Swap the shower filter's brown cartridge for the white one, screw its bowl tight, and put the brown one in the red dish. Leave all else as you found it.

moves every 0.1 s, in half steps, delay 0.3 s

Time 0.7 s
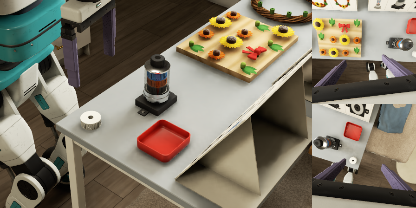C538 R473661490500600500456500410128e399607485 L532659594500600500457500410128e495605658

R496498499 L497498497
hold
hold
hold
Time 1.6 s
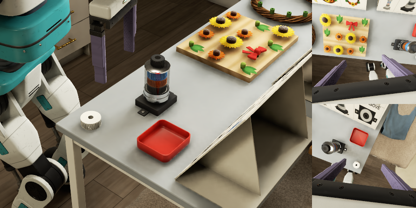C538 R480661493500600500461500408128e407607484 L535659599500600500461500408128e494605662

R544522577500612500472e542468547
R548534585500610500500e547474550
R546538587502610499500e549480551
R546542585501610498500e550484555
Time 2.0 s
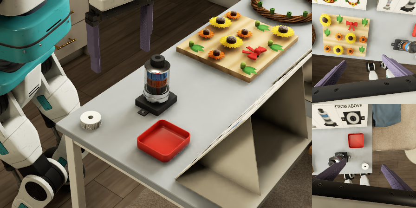C538 R486661502500600500413500451128e413601492 L535659599500600500461500408128e494605662

R545544583499610498500e549488559
R545548581499610498500
R543548575501612498500e552510546
R532544558501612498500e544528517
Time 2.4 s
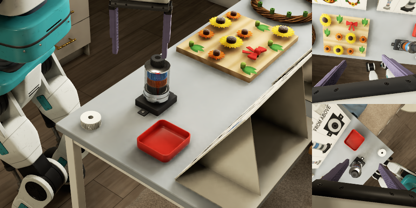C538 R496670521500600499405500532100e425598504 L535659599500600500461500408128e494605661

R523534537501610498500e532536496
R511518518501608498500e514518496
R503504505501606498500e503504497
R500498500500604500500e499500498
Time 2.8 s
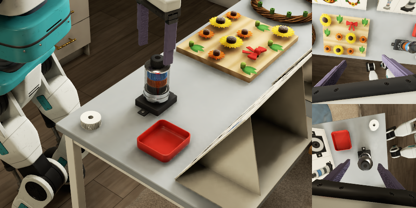C538 R504680535500600499460500592100e435602510 L535659600500600500461500408128e494605662

R498500499500604500500e499502498
R500500500500604500500
R500500500500604500500e498498501
R500500500500604500500e501502496
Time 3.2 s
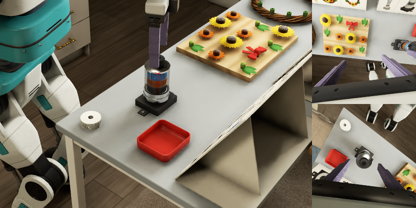C538 R505681537500600500538500593100e435603510 L535659599500600500461500408128e494605662

R500500500500604500500e499500498
R500500500500604500500e499502498
R500500500500604500500
R500500500500606500500e500500500
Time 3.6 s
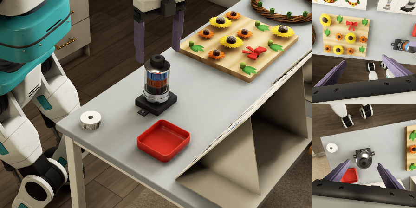C538 R505681537500600500592500539100e435602510 L535659599500600500461500408128e494605662

R500498500500598500500
R500502500500560500500
R500500500500522500500
hold
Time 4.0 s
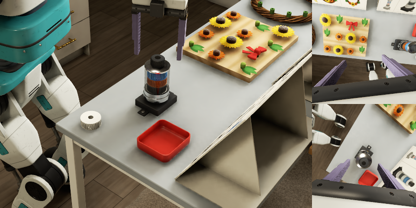C538 R505681537500600500592500462100e435602511 L535659600500600500461500408128e494605662

R500500500
R500504500
R498524501500504500500
R498548501500508500500
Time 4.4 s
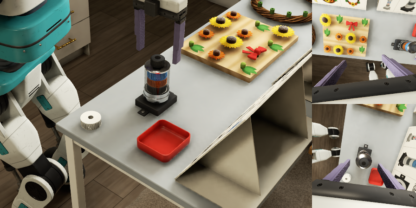C538 R505681537500600500584500445100e435602511 L535659599500600500461500408128e494605662

R498558501500512500500
R500556500500512500500
R500548500500512500500
R500538500500510500460
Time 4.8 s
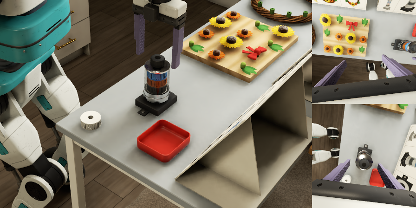C538 R504688537500600500582500442100e436604511 L535659599500600500461500408128e494605662

R500524500500506500460
R500512500500502500460
hold
hold
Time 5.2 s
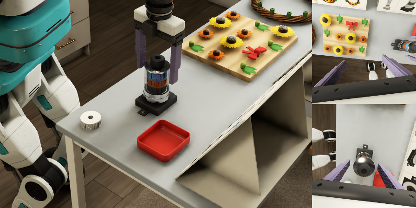C538 R504698537500600500576500435100e438606510 L535659599500600500461500408128e494605662

R500500500500500500460
R500500500500500500460
R500500500500500500490
R500500500500500500490
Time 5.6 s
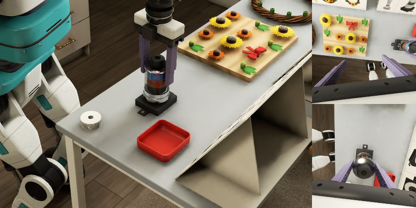C538 R504698537500600500576500435068e438607510 L535659599500600500461500408128e494605662

R500500500500500500490
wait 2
R500500500500454500500
R500500500500408500500
R500500500500388500500
R500500500500388500500
R498500501500390500500
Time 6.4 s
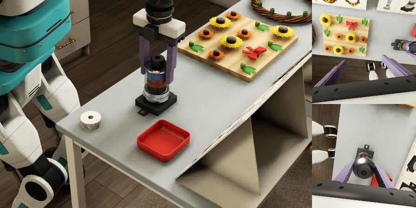C538 R504698537500600500593500463067e438609508 L535659599500600500461500408128e494605662

R498500501500390500500
R498500501500388500500
R498500501500388500500
R498500501501390502500
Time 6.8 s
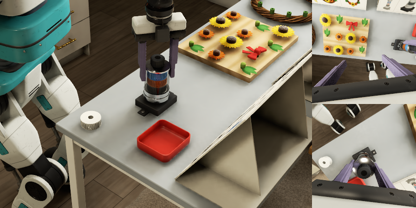C538 R504698537500600499584500554067e439614504 L535659599500600500461500408128e494605662

R498500501501390502500e502516491
R498500501500390500500
R498500499500390500500
R498500499500388500500
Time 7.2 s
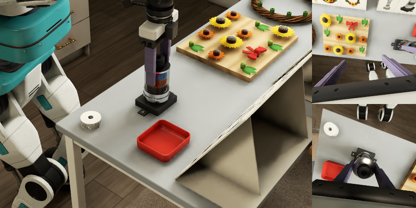C538 R505698537500600500526500596067e439618501 L535659599500600500461500408128e494605662

R498500499500388500500
R498500499500390500500e500512494
R498500499500390500500
R498500499500390500500
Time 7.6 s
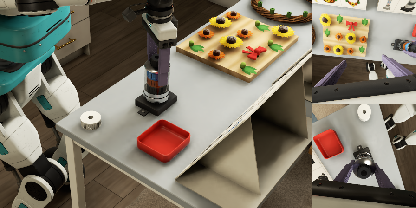C538 R505698537500600500446500584067e440623499 L535659600500600500461500408128e494605662

R498500499500390500500
R498500499500390500500
R499500498500390500500
R499500498500390500500e501508498
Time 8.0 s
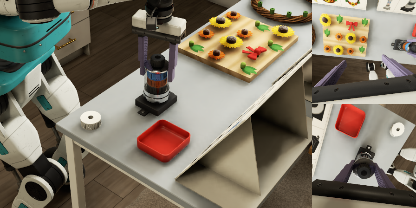C538 R504698537500600500401500517067e440626498 L535659600500600500461500408128e494605662

R499500498500388500500
R499500498500388500500
R499500498500390500500
R499500498500390500500
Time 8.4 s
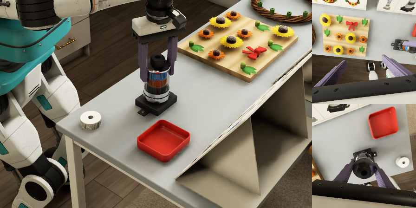C538 R504698537500600500422500438067e441629497 L535659599500600500461500408128e494604662

R499500498500398500510e499506498
R499500498500436500500
R500500500500476500500
hold
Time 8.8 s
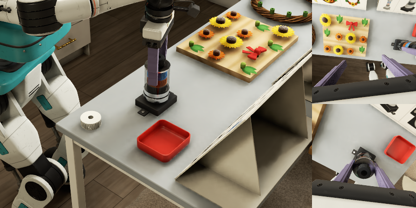C538 R504698537500600500491500400067e441631496 L535659600500600500461500408128e494605662

R500500500
hold
hold
hold
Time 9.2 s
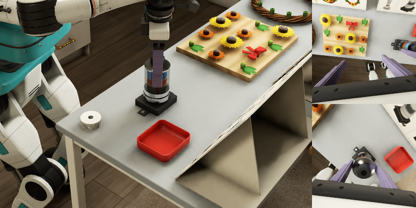C538 R504698537500600500502500400077e441631496 L535659599500600500461500408128e494605662

R500500500500546500500
R500500500500590500500
R500500500500604500500
R501500502500606500500e497484503
R501500502500606500500
R500498500500606500500
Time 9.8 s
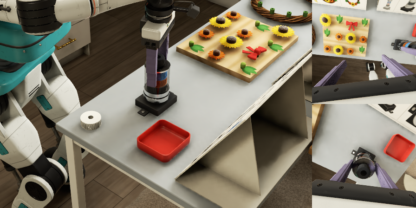C538 R504698537500600500451500413077e441630497 L535659599500600500461500408128e494605662

R500500500500606500500
R500500500500606500500
R500500500500606500500
R500500500500606500500e495480505
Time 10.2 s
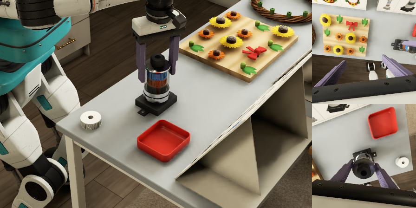C538 R504698537500600500403500475077e440627497 L535659599500600500461500408128e494605662

R500500500499606498500
R500498500499606498500
R500500500500606500500
R500500500500606500500
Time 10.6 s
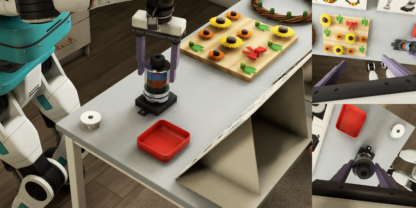C538 R504698537500600500414500552077e440624499 L535659600500600500461500408128e494605662

R500500500500606500500
R500500500500606500500e496478509
R500500500500606500500
R500500500500606500500
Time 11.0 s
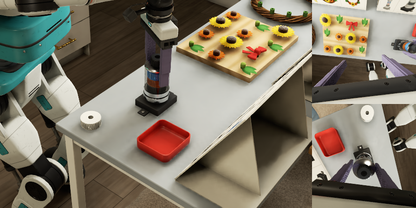C538 R504698537500600500478500597077e440621500 L535659599500600500461500408128e494605662

R500500500500606500500
R500500500500606500500
R500498500499604498500
R500500500500598500500e495476514
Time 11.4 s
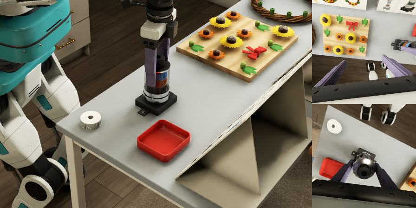C538 R504698537500600500555500584077e439617502 L535659599500600500461500408128e494605662

R500500500500562500500
R500500500500522500500
hold
R500500500500498500460
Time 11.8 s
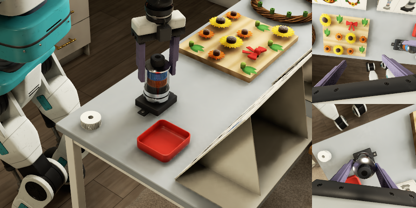C538 R504698537500600500595500533077e439613504 L535659599500600500461500408128e494605662

R500500500500498500460
R500500500500500500460
R500500500500500500460
R498500499500500500490
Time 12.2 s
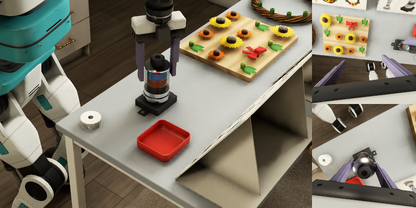C538 R504698537500600500595500532074e439613504 L535659599500600500461500408128e494605662

R498500499500500500490
R498500501500492500490
R498500501500454500500
R498500501500412500500
R498500499500394500500
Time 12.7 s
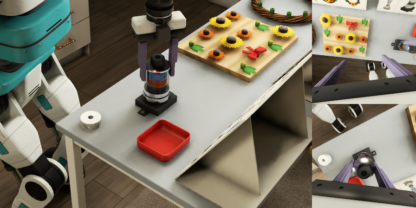C538 R504698537500600500594500533067e439613504 L535659599500600500461500408128e494605662

R498500499500390500500
R498500499500388500500
R498500499498388501500
R498500499498390501500e503514495
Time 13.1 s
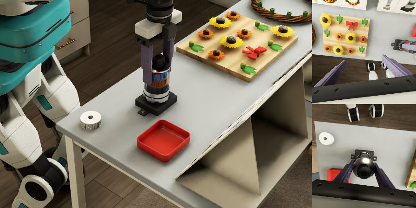C538 R504698537500600500549500587067e439617501 L535659599500600500461500408128e494605662

R498500499498390501500
R498500499498388501500
R498500499500388500500
R498500499500390500500
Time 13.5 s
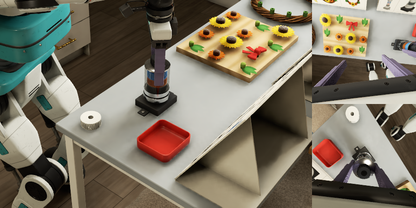C538 R504698537500600500469500595067e439621499 L535659600500600500461500408128e494605662

R499500498499390498500e501508496
R499500498499388498500
R499500498499388498500
R499500498499390498500
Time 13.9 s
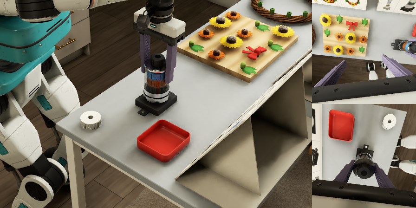C538 R504698537500600500409500541067e440625498 L535659599500600500461500408128e494605662

R499500498499390498500
R499500498499390498500
R499500498499390498500
R499500498500390500500e499508496
